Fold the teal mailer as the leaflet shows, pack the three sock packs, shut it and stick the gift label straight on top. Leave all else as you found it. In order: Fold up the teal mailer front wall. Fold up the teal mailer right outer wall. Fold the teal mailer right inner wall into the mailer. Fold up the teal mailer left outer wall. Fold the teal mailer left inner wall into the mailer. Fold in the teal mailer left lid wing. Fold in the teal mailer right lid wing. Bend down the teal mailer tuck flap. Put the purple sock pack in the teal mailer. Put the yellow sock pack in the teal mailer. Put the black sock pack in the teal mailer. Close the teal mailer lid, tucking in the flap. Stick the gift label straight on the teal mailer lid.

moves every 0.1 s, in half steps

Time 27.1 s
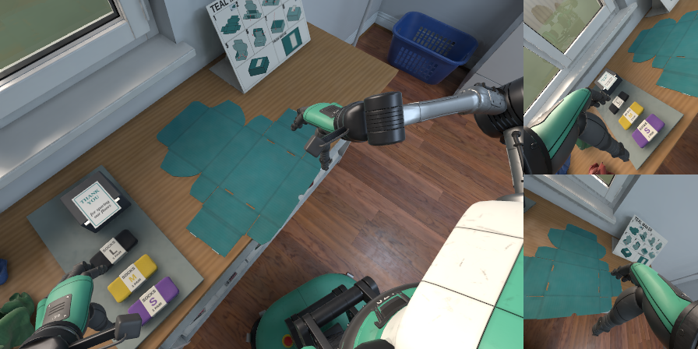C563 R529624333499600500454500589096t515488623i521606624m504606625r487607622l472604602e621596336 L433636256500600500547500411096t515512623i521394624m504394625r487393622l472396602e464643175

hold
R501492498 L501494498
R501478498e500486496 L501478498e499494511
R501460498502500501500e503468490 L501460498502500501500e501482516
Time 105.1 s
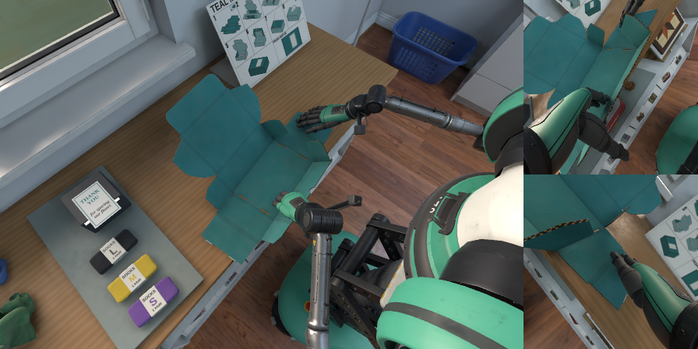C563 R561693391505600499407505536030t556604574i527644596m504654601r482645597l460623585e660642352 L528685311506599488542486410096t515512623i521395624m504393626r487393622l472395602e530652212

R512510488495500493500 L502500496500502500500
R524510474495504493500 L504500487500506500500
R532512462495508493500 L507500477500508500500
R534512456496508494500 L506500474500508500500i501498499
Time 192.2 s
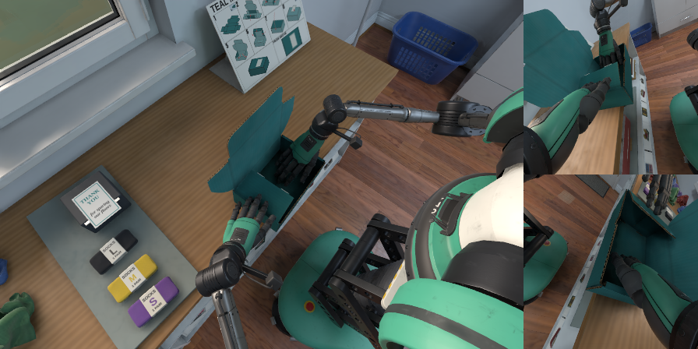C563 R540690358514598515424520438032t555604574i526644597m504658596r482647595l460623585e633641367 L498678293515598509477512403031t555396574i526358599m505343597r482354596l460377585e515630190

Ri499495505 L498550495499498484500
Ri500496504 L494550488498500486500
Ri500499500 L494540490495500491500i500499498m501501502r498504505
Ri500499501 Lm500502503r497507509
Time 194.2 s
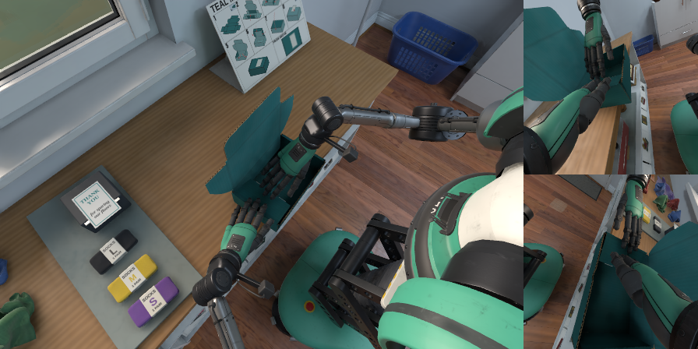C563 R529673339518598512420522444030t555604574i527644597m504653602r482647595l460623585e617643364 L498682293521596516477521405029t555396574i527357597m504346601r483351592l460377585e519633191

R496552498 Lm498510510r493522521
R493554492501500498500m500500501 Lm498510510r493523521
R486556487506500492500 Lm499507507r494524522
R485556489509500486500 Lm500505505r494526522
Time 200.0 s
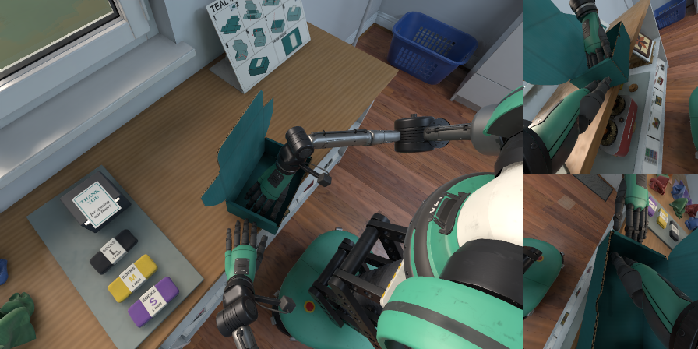C563 R517687329518597517427525436028t556604574i527642600m505652604r483645598l460623585e605646356 L494692282501599515498515401028t555396574i527358598m505348604r482355598l460377586e527626179

R506510501504500491500i507513478m503503497 L481474493496518503500
R505510503i505512479m501502497 L477440491496522503500i504494492
R504508502i504510481 L484422501495522497500m503495492
R500506500503498495500i503507486m499497503 L495426515491520487500i502498496
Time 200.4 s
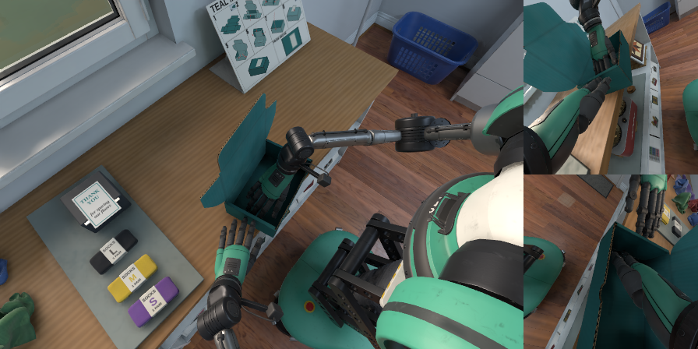C563 R518688330520596518427527437036t556604574i531650587m508659595r483645597l460623585e606646357 L490682280503599512487513402032t555396574i532353592m508346601r482355598l460377586e521620178

Ri502506487m498496505 L505448531493516481500i498501501m502495493
Ri501505490m498496506 L514478544498514481500i495504505m502491490
Ri500500499m497495507 L511510538500510487500i495503504m496502503
Ri499499501m496494507 L505530522503506493500i497501501m495504507
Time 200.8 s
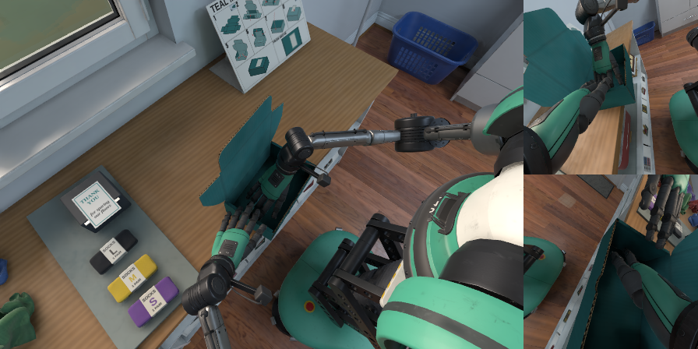C563 R518688330520596518427527437038t556604574i531653581m508660594r483645597l460623585e605646356 L492677287515598508479511403032t555396574i528357598m509342595r482355598l460377586e514623186

Ri498498503m496493509 L502542505i499501500m496505507
Ri498497505m496492509 L501546498i499501500r500499499
Ri498497506m496492509r500499501 L501540498500500500500i500497496m499500500r500503503
R502506505i498495508m496491510 Lm499501501r499505505
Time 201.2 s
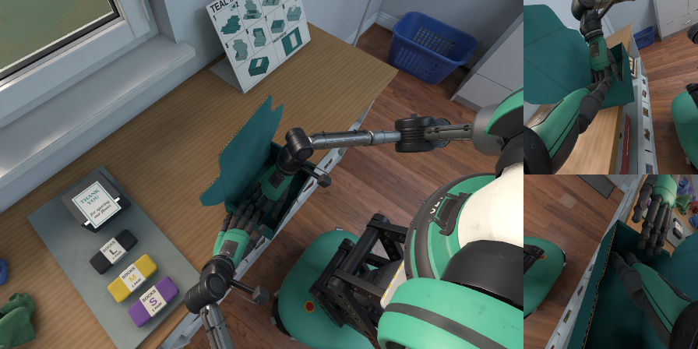C563 R518688329520596518428527436036t556604574i529650586m505658595r482645597l460623585e605646356 L493682289516598513478517404029t555396574i527358599m505345601r483351592l460377586e516628188

Ri498495509m497491510 Li499498496m499501500r499506507
Ri498495508m498490511 Lm499502502r498504505
Ri499496505m498489512 Li499499498m498503503r498504506
R505492509i500498502m498489512r500501500 L499500493i499499498m498503503r498505506
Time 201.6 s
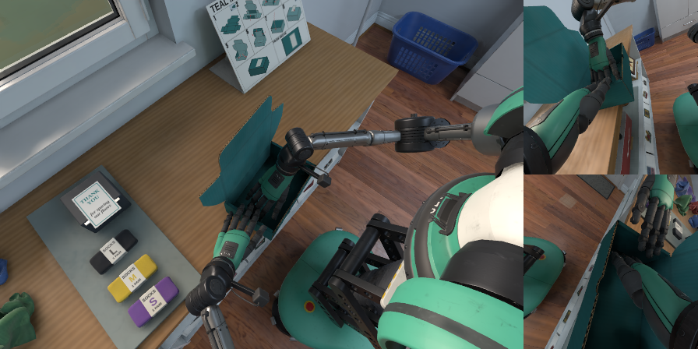C563 R518688329520596518428527436032t556604574i527644596m504657596r482644598l460623585e605646356 L493683289516598515478518404031t555396574i527356597m505344599r483351591l460377586e516628188

R510468516m498488513 L498464495i499499497m498503503r498506508
R518460531505502494500i499500500m499490511 L501448498490498502500i500499496m499503502r499508509
R532472549506500492500i500500501m500495506 L505456507497496507500i501498497m500499497r500505506
R545488559506500492500m501505496r500500499 L515478511499496511500m501497496r501500500
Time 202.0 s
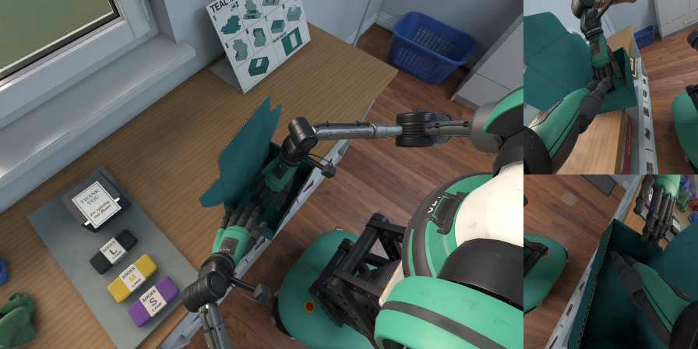C563 R522682335523595520428531437026t556604574i526644596m502646609r482645597l460623585e607644360 L493676289514598512479514403029t555396574i526356596m504348604r481358601l460377586e514624186

R550496566506500492500m502507494 L517490515501496512500i500500501m501498498r501497497
R549498565506498492500m502507493r500499500 L516496517503496512500
R547496564506498492500r500500501 L514496518503496512500i500501501
R525496554505500494500 L499496520502496510500
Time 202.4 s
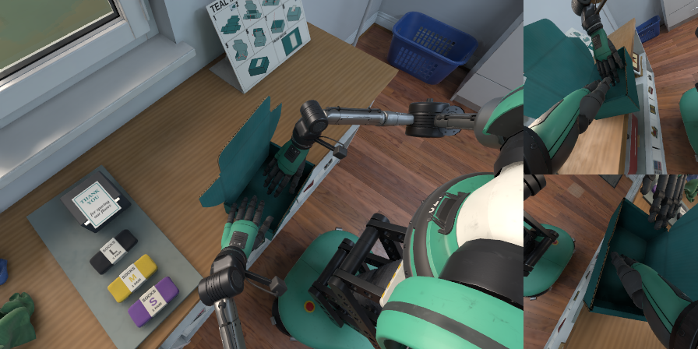C563 R531682347527593524430536438029t556604574i527644597m504653603r482645597l460623585e615641366 L495675292506599513480514403030t555396574i527356597m504346602r482355598l460377586e515623185

R487498545 L475498528
R461500535502502496500r500500499 L455502534502502501500
R458500528501506498500r500500499 L447502537502506501500
R465500523500510500500 L447500537500510500500
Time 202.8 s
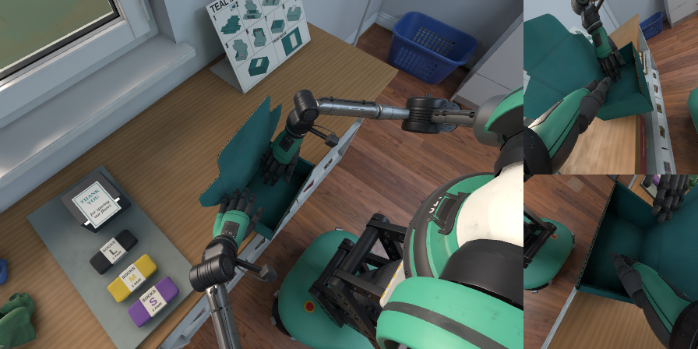C563 R527681357530592525430539440030t556604574i527644597m505654602r483644599l460623585e610639367 L488674299503599514479514403030t555396574i527357597m504346602r482355598l460377585e512628192

R471500524502512501500r500501498 L451498538500512500500
R475498524502512501500r500499500 L453498542500512500500
R480500524500512500500 L452500544502512501500
R483500516499510502500r500503496 L463500536502510501500
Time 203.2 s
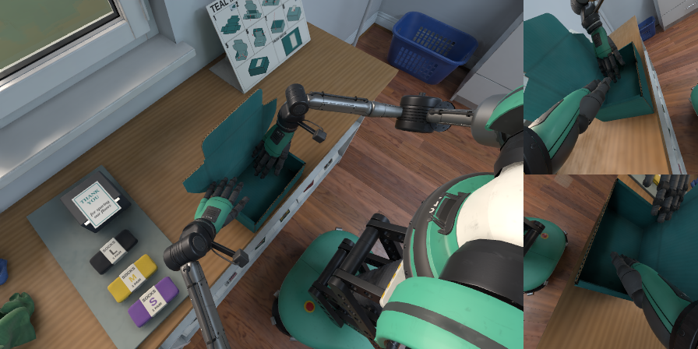C563 R523681361532592523426540446030t556604574i527644597m505654602r483641603l460623585e606638367 L479674306504599513472514405030t555396574i527357597m504346602r482355598l460377586e506633206

R492500507 L482500518499506502500
L496500505
hold
hold
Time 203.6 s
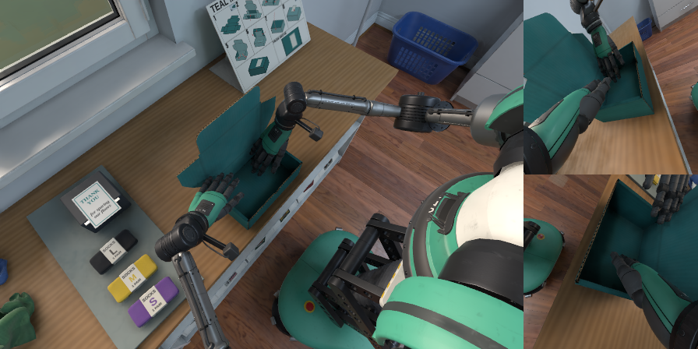C563 R521681363532592522424539448030t556604574i527644597m505654602r483641602l460623585e605637367 L475674309504599513468513406030t555396574i527357597m504346602r482355598l460377585e505634210

hold
hold
L499500497
R500500500
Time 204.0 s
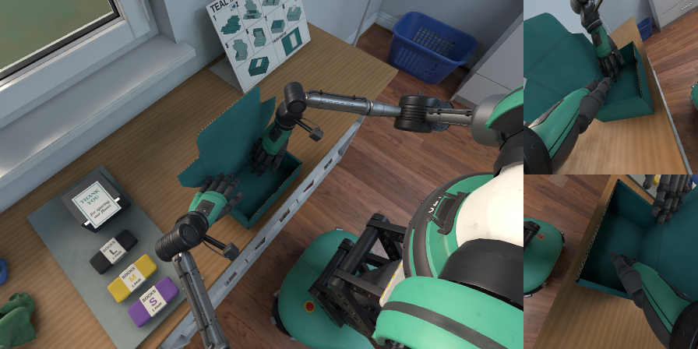C563 R521681363532592522424539448030t556604574i527644597m505654602r483641602l460623585e605637367 L475674309504599513468514406030t555396574i527357597m504346602r482355598l460377585e505634209

hold
hold
R502502486498500504500 L482498463503498499500
R505506471495498506500 L463498425504496497500
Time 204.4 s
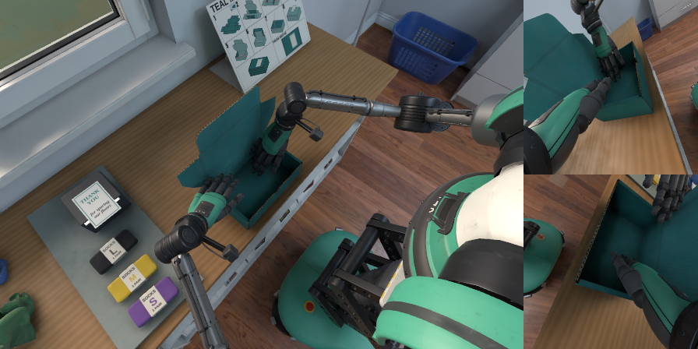C563 R521681362531593522424538448030t556604574i527644597m505654602r483641602l460623585e606638367 L474674307504599514469514406030t555396574i527357597m504346602r482355598l460377585e505633207

R508508469494498508500 L447498406504494497500
R509508477497498507500 L442498412505494498500
R509514491 L441498428505494498500
R508524502497500501500 L445498443505494498500
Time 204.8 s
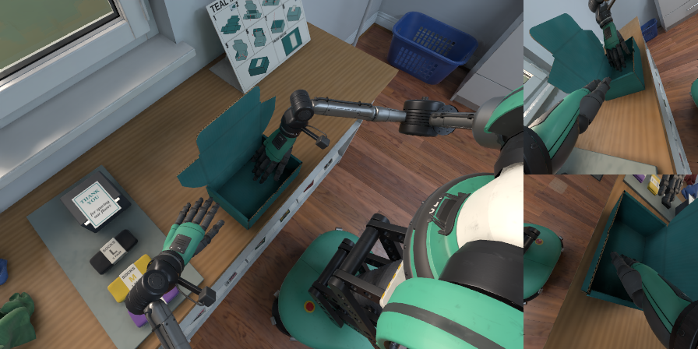C563 R523684357527594520423533446030t556604574i527644597m505654602r483641602l460623585e610640366 L463673289505598518473519406030t555396574i527357597m504346602r482355598l460377585e507628197

R510538507 L445500454508494497500
R513548511 L442502468508494497500
R514550507r499503495 L439504502505498498500
R514548507m497497504r499502497 L434504540503504499500
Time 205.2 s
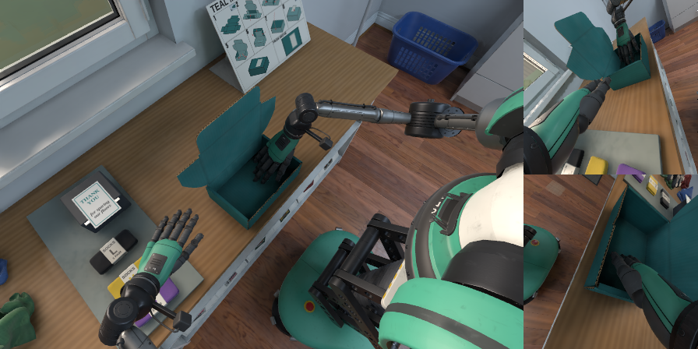C563 R524689358521596517421527445033t556604574i527644596m506659594r483644598l460623585e614642365 L452673283506597524476525406030t555396574i527357597m504346602r482355598l460377585e506629200

R511544505i500497503m498495506r499501498 L431506560501508498500
R509540504i500497503m498494509r499500499 L434506564500508500500
R508536502i500497503m497492511r499497503 L447504565500508500500
R508534502m496491512r498499500 L465504568499508502500
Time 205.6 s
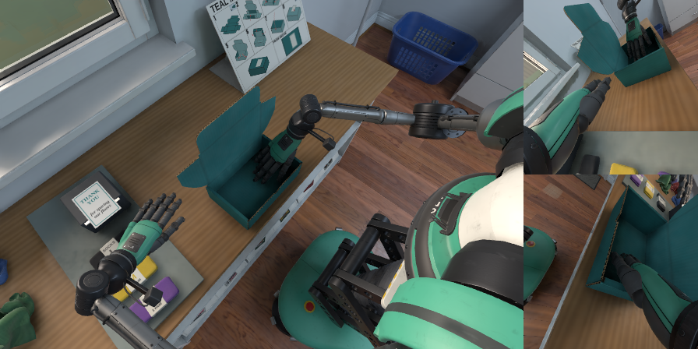C563 R524690359517597515420522444034t556604574i527646594m506661592r483646596l460623585e617642365 L440674295508596525471526408030t555396574i527357597m504346602r482355598l460377585e497629221

Rm496488514r498496503 L506506567499508502500
Ri499496504m496488514r498499499 L544508556499508502500
R508534502m496488515r498496502 L566508516500500500500
Rm496487515r498497501 L572502475500490500500e540522402
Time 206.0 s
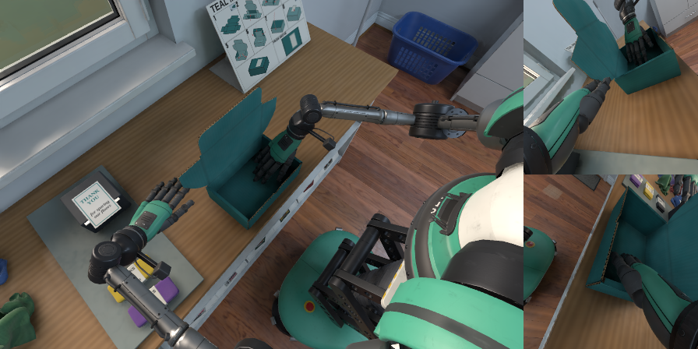C563 R524690359516598514420522444033t556604574i527645595m506660593r483646596l460623585e617642365 L446675304508597524467525409029t555396574i525358598m504346602r482355598l460377585e498631224

Rm495486517r498498499 L578498453501486498500e546510380
Ri500498503m495485517r498500497 L581496457503486499500e547498387
Rt499500500m496484518 L574494471503486499500i505497497
Rm496483519r499500499 L565494485501484498500i505497497
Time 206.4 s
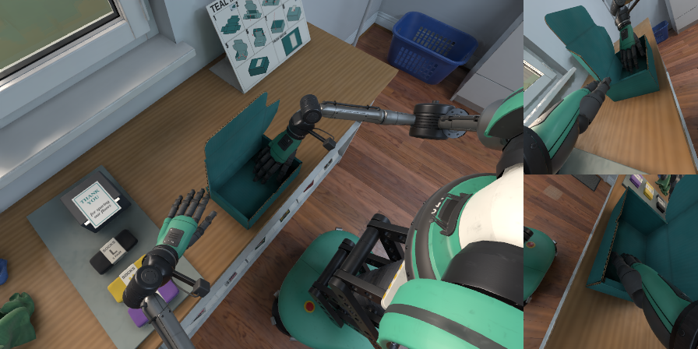C563 R524690359517598514420522444034t555604574i526645594m505660593r481645593l460623585e617642365 L462674296505597525478526406029t555396574i523357598m504346602r482355598l460377585e507632202

Ri500496505m496481521r501500502 L560494500501484498500i506498498
Ri500495506m496480522r502499504 L559492511500482500500i506498498
Rt501500501i501495506m496479522 L568488530498474499500i503500499
Rt502500501i501495506m495478523r501499503 L574486549498468499500i499501501
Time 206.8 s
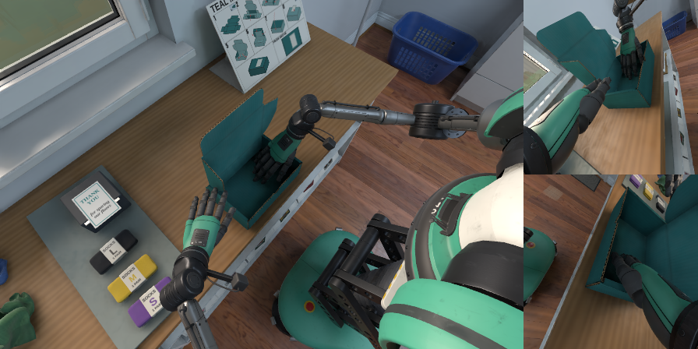C563 R524690359516598514420521444033t555604574i526644596m505659594r482645596l460623585e617642365 L475672298502597525494525403029t555396574i530355595m501348604r482355598l460377585e513629191

Ri501495506m495478523 L560486564502468501500i497501501m504498498
Rt499500500m495476523r501500501 L533486569502472501500m505498497
Rt498501500i501495505m495475524r501499501 L504490562503482499500
Rt499501500i501496504m496472525r501499501 L485498550500492500500m503497497
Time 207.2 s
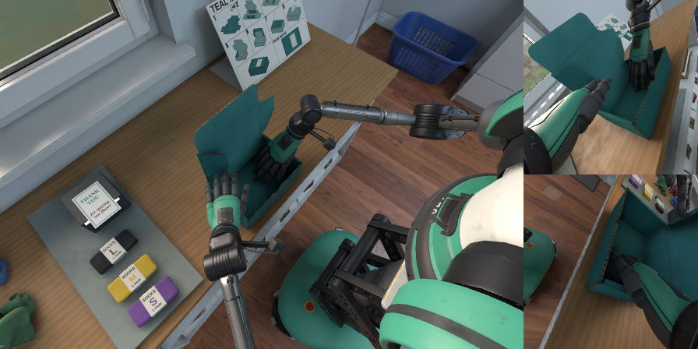C563 R524690358516598514420521444033t557603575i526643597m505658596r482645597l460623585e617642365 L484670310497597526513526404029t555396574i527356596m505348603r482355598l460377585e515634196

Rt499501500r501499501 L474506541500496500500m501498498
Ri501496504m495472525 L473506538m500498497
Rt501500500m495472525 L472510535500498500500m499500500
Ri501497503 L471512533m498500500r500499499
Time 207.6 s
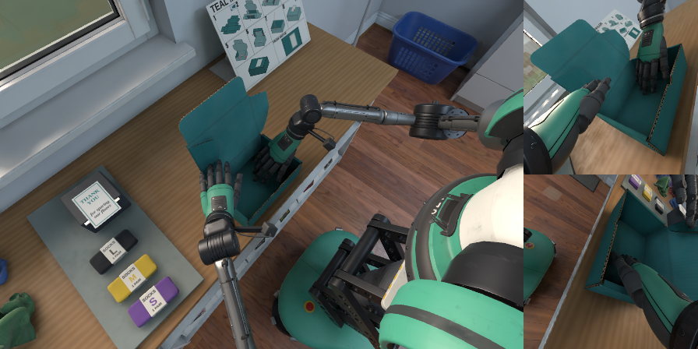C563 R524690358516598514420521444031t556604575i526642598m504657597r482645598l460623585e617642365 L479670317496596526515527405030t555396574i527356596m506346601r483356599l460377585e513638204

Rm496471525 L478510523
Ri501498502 Lr499498498
Rt499500500m496470525
Lr498498497
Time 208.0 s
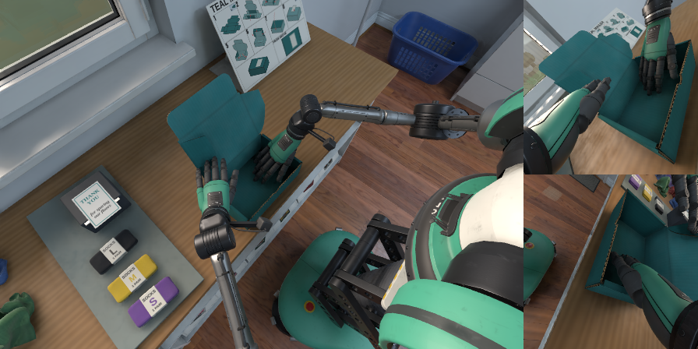C563 R524690358515598514420521443031t556604574i526642598m504657597r483645598l460623585e617642365 L477671319496596527515527405030t555396574i527356596m505346602r484355598l460377585e512639206

Lr497498497
Rm497470525 L496504498
L508500469r497499498
L519494436
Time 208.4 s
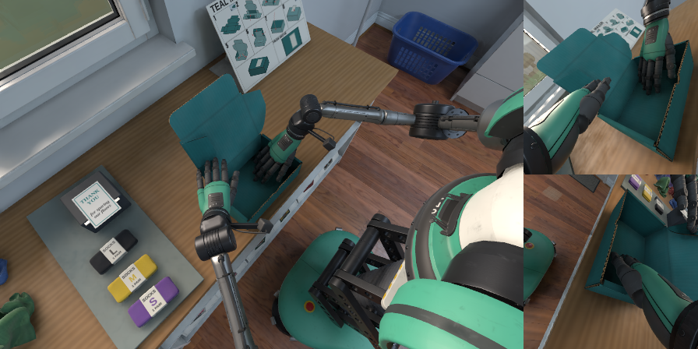C563 R524690358515598514420520443031t556604574i527642598m504657598r483644598l460623585e617642365 L478671317495596527515527405030t555396574i527356596m505346602r483353595l460377585e513638204

Ri501499501 L524494416496498498500r497501501
R513538506513502473500i501499501r499500500 L527500411r500501501e528444409
L531508406496494498500r501501502e540438408
L534510410495490497500
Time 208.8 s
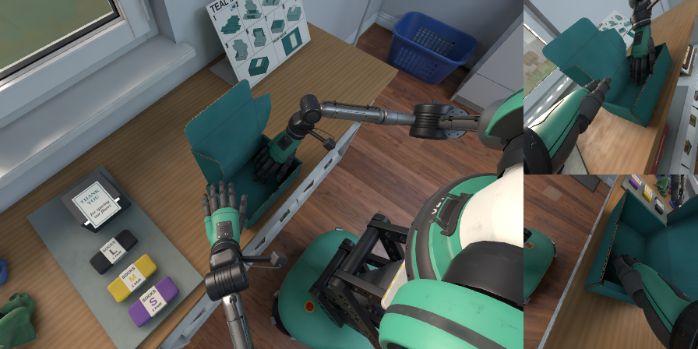C563 R524690358515598514420521443031t556604574i527642598m504657598r482645598l460623585e617642365 L484670299495596526517527405030t555396574i527356596m505346601r481355597l460377585e519627185

L526508441495492497500
hold
Ri501500501m497470525
L496504503
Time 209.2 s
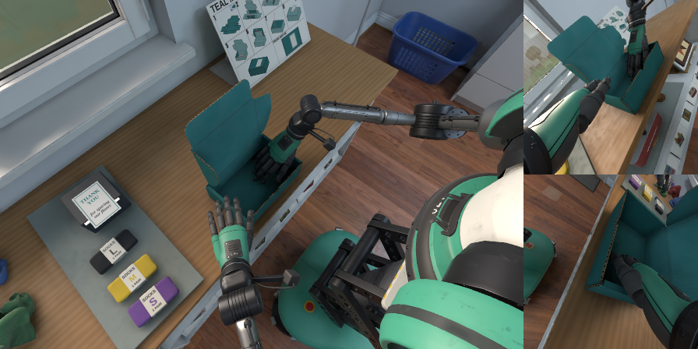C563 R524690358515598514420520443031t556604574i527642598m504657598r482645598l460623585e617642365 L488671291495597524521525405030t555396574i527356596m505346601r482355598l460377585e524622178

Ri501500500
Ri501501498
R511536505
R504524500i501500500
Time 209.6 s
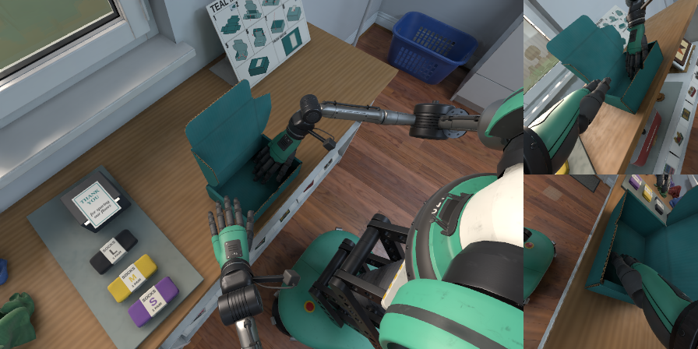C563 R524690358515598514420521443032t556604574i527643597m504657598r482645598l460623585e617642365 L488671291495597524521525405030t555396574i527356596m505346601r482355598l460377585e523622178

R496510494
R494496490i499500500m497470525
R496484494m498472522
R503476499m499475518
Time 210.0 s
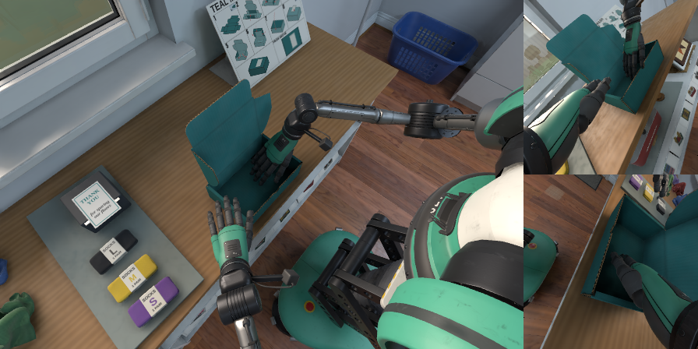C563 R522686356520597516421526444026t556604574i527643597m501645611r482645598l460623585e612641365 L488671291495597524521524405030t555396574i527356596m505346601r482355598l460377585e523622178

R505466503507504486500m501478514
R511456501505506489500 L502498501496500500500
R514444498503508495500m502506497 L504496500494502499500
R521442501501510498500m502521486 L509494500492502498500
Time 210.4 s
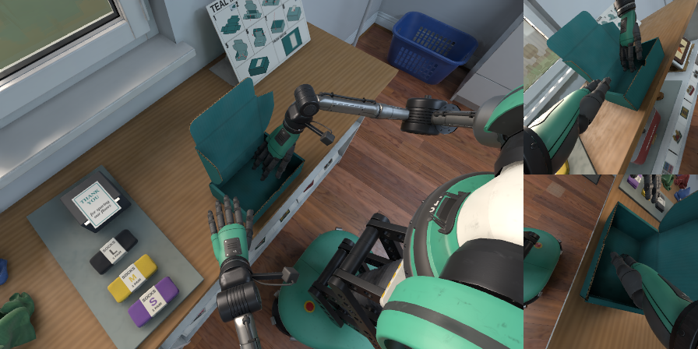C563 R524677356526595517421531447016t556604575i527644597m502625624r482645598l460623585e611639367 L488671291495598522520522405030t555396574i527356596m505346601r482355598l460377585e523622179

R529446509499510502500m502523484 L513494502492502498500
R545456531493510510500m501516487 L523492507487504498500
R564466553487510518500m501510491e591500513 L534490512484506497500
R576482568484510524500m500507493 L538490518482506496500
